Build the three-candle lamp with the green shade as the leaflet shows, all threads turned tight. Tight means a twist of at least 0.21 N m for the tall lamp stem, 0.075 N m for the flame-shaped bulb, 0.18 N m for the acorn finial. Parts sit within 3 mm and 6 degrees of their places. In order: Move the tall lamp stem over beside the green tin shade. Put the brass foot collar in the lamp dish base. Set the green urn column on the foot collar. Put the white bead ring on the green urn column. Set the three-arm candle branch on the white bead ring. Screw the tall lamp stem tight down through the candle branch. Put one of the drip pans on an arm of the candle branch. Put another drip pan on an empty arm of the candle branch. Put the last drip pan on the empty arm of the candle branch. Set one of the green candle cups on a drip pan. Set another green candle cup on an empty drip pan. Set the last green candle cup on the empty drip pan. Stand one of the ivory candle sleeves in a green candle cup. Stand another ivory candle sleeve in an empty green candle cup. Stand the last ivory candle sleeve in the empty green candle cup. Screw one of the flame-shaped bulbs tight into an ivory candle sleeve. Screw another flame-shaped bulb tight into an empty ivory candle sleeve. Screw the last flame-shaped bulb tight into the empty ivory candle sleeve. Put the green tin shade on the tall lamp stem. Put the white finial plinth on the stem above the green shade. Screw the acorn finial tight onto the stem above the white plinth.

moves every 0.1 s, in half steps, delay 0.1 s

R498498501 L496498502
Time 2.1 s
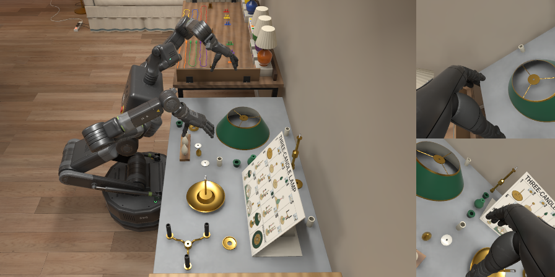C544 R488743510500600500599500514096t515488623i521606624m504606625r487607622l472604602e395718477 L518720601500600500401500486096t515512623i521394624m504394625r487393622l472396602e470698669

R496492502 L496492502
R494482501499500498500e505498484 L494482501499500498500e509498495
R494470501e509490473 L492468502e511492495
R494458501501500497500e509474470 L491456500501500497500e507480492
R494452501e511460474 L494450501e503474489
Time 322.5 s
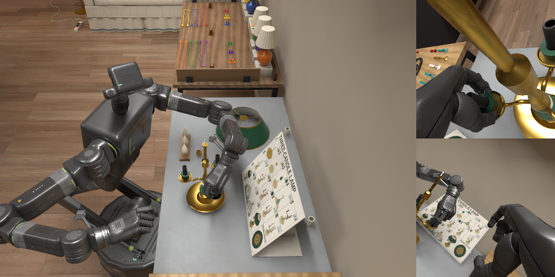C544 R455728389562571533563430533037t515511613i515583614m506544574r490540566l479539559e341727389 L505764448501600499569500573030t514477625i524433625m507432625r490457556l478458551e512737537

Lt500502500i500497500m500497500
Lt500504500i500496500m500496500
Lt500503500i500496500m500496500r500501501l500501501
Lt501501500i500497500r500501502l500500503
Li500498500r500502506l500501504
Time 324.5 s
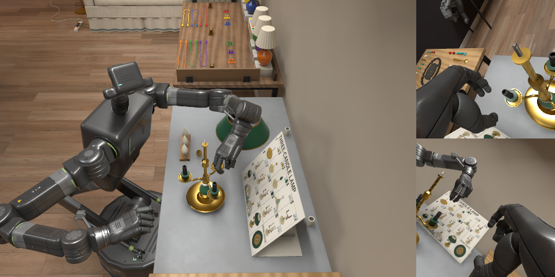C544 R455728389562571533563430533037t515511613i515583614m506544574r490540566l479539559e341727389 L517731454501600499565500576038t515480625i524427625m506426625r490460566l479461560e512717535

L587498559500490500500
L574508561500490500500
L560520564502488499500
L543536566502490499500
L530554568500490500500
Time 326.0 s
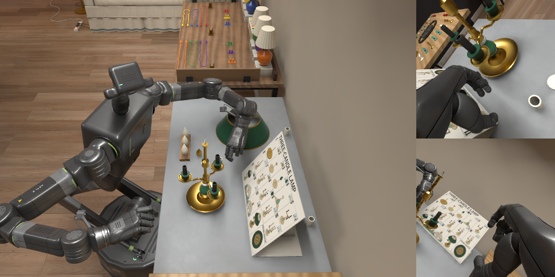C544 R455728389562571533563429533037t515511613i515583614m506544574r490540566l479539559e341727389 L524774508501600500541500591038t515480625i524427625m506426625r490460566l479461560e502743595

L462534535
L481518519
L493508508
hold
hold
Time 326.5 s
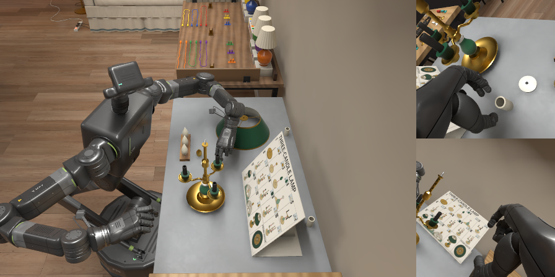C544 R455728389562571533563429533037t515511613i515583614m506544574r490540566l479539559e341727389 L515782516500600500539500592038t515480625i524427625m506426625r490460566l479461560e494744606

hold
L500498500500498500500
L498498501t500498500i500502500m500502500
L495500503t500495500l500500499
L489504505t500498500i500501500l500500499
L487514505l500501500
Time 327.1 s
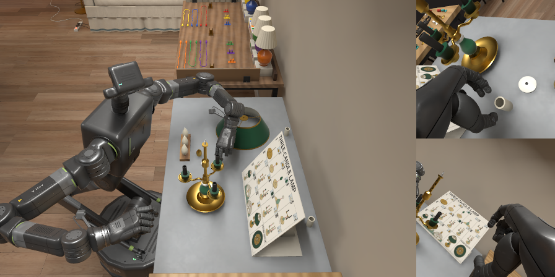C544 R455728389562571533563430533037t515511613i515583614m506544574r490540566l479539559e341727389 L515783516500600500538500593035t515478625i524429625m506428625r490460566l479461560e494744606

L487526505498500501500l500500501
L493536504
L497540504
L500530500
L500516500
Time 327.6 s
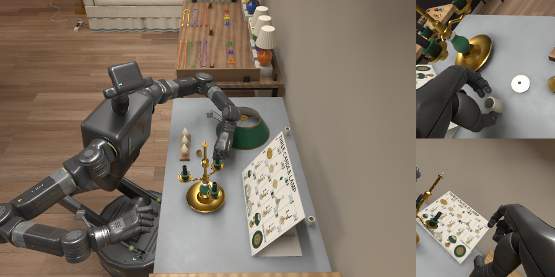C544 R455728389562571533563430533037t515511613i515583614m506544574r490540566l479539559e341727389 L513790517500600500538500593034t515477625i524429625m506428625r490460566l479461560e492746608

L500504500
hold
Ll500500499
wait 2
L501500502500502500500t500494500i500505500m500505500
hold
L500498500500500500500i500505500m500505500
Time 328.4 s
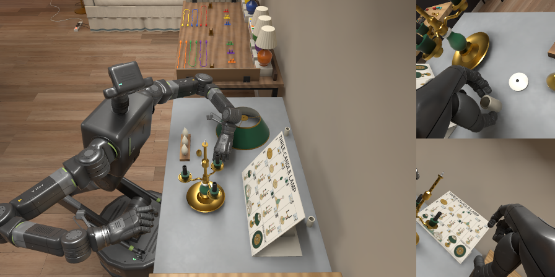C544 R455728389562571533563430533037t515511613i515583614m506544574r490540566l479539559e341727389 L513792517500600500538500592032t515476625i524430625m506429625r490460566l478461559e492747608

L498498501500498500500t500495500i500505500m500505500
Lt500495500i500505500m500505500
Li500506500m500505500
Lt500497499i500502499m500501499
Lt501492497i499503498m500502498r500500499l500500499
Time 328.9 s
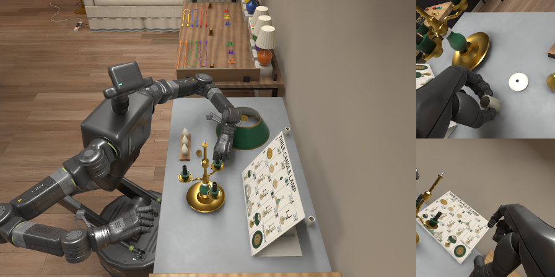C544 R455728389562571533563429533037t515511613i515583614m506544574r490540566l479539559e341727389 L512792517500600500538500593019t515471625i524437626m506437626r490460566l478461559e491747608

Lt501486496i499505498m500504498r500500497l501500497
Lt501486496m500505498
Li499507498r500500497l501499497
Lt501488497m500506498r500500497l501499498
Ll500500498
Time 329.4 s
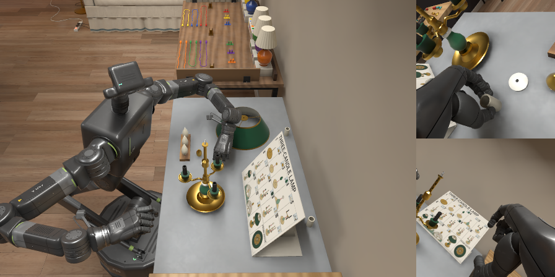C544 R455728389562571533563430533037t515511613i515583614m506544574r490540566l479539559e341727389 L512792517500600500538500593017t515469624i524436625m506436625r490460563l479461557e491747608

L503500501r500500497l500500498
hold
Lt501488496r500499497l500499498
hold
hold
L500496500r499499498l500499498
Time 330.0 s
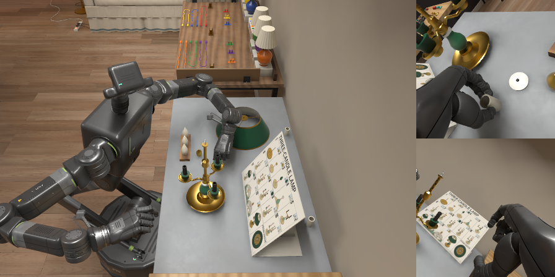C544 R455728389562571533563430533037t515511613i515583614m506544574r490540566l479539559e341727389 L513792517500600500538500593017t515469624i524437625m506437625r491459558l479460553e492747608

L500490500
L498474501
L498456501
L501434502
L501418502
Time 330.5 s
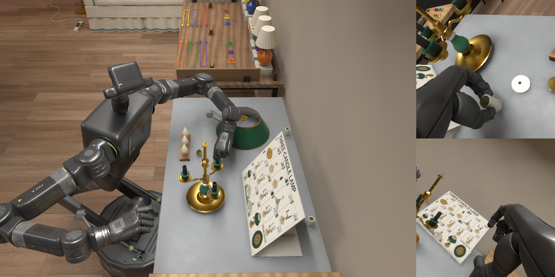C544 R455728389562571533563430533037t515511613i515583614m506544574r490540566l479539559e341727389 L513789517500600500538500593017t515469624i524437625m506437625r490458556l478458551e492746608

L500406500e515466494
L500402500e518464491
L500398500e520464485
L496398497
L488398486
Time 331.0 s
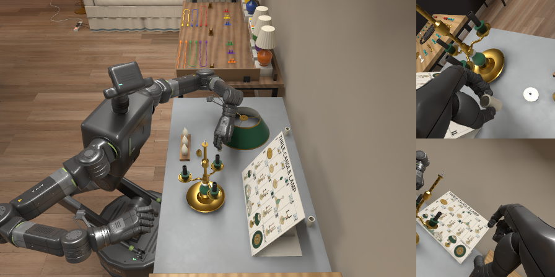C544 R455728389562571533563430533037t515511613i515583614m506544574r490540566l479539559e341727389 L513763517500600500538500593017t515469624i524437625m506437625r490458556l478458551e496737606

L480398474
L468398456
L458400441e542448433
L450400429
L444402423
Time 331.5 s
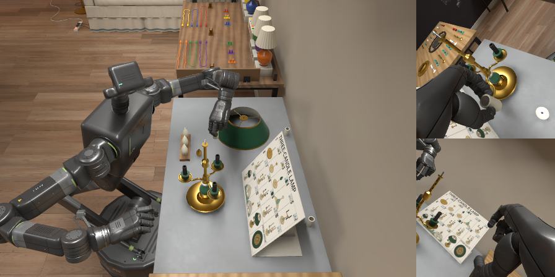C544 R455728389562571533563430533037t515511613i515583614m506544574r490540566l479539559e341727389 L506737508500600500538500593017t515469624i524437625m506437625r490458556l478458551e505727594

L443410419
L444424421
L442444422
L443464424e507454422
L444482423e502460425
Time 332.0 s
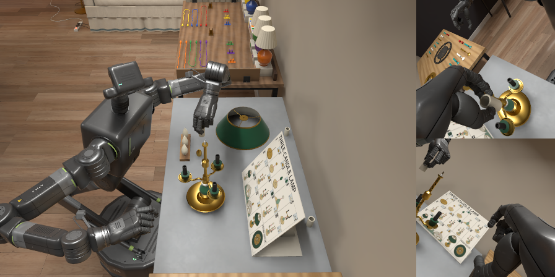C544 R455728389562571533563430533037t515511613i515583614m506544574r490540566l479539559e341727389 L492715486500600500538500593017t515469624i524437625m506437625r490458556l478458551e513711570

L446494426e500472430
L455508438498502501500e498484440
L464522451
L477540469
L486560485
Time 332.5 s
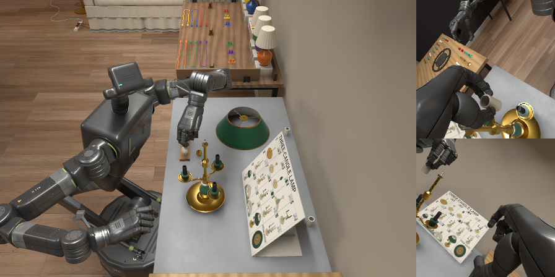C544 R455728389562571533563429533037t515511613i515583614m506544574r490540566l479539559e341727389 L479715468500600500539500592017t515469624i524437625m506437625r490458556l478458551e513705553

L494572496
L498578501
L499568503
L499554503
L499530503
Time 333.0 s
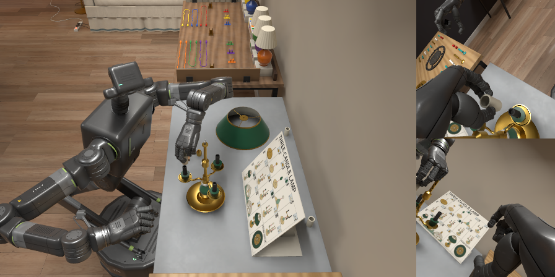C544 R455728389562571533563430533037t515511613i515583614m506544574r490540566l479539559e341727389 L477734466500600500539500592017t515469624i524437625m506437625r490458556l478458551e515716554

L501514502
L501504502
hold
L499498503
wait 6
L498498505
L498498510
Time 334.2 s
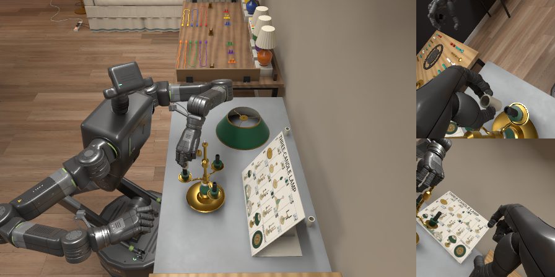C544 R455728389562571533563430533037t515511613i515583614m506544574r490540566l479539559e341727389 L477738465500600500539500592017t515469624i524437625m506437625r490458556l478458551e515719555

L497500513
L497502513
L497504511
L497504511498500501500
L497504511
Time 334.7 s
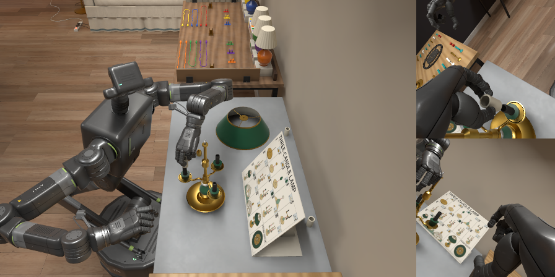C544 R455728389562571533563430533037t515511613i515583614m506544574r490540566l479539559e341727389 L477739468500600500539500592017t515469624i524437625m506437625r490458556l478458551e515719557

L497506511
L497506508e500498509
L497506508
L497506508497500499500
L498506505
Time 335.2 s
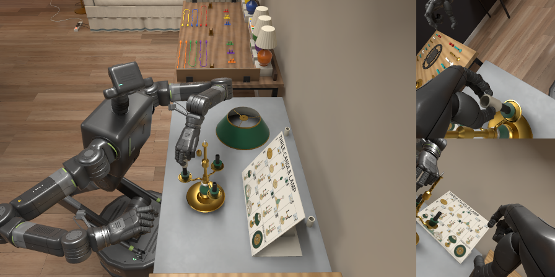C544 R455728389562571533563430533037t515511613i515583614m506544574r490540566l479539559e341727389 L476741470499600499539501592017t515469624i524437625m506437625r490458556l478458551e515720559

L501506502
L501504502
L499502503
L499502503
hold
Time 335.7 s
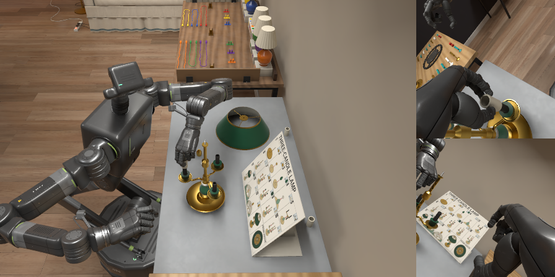C544 R455728389562571533563430533037t515511613i515583614m506544574r490540566l479539559e341727389 L476742470499600498539502592017t515469624i524437625m506437625r490458556l478458551e515721560

L501502502
L499502503
L499502503
L499504503
L501506502
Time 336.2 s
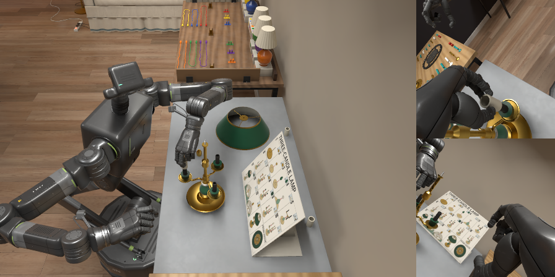C544 R455728389562571533563430533037t515511613i515583614m506544574r490540566l479539559e341727389 L476743470499600498539502592017t515469624i524437625m506437625r490458556l478458551e515722560

L499508503
L499510503
L499510503
L501508502
L501508502
